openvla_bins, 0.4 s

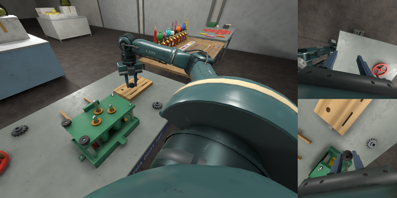R -91 -77 610, -1 76 65, 95 -20 24, 31. L -441 331 -25, 0 76 65, -82 -37 43, 60. Base. Head -54 41. Camera 1310, 0 -75 -66

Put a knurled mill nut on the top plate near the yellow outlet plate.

82 135 96 129 48 60 0 128 128 128 128 128 128 140 128 128 128 128 128
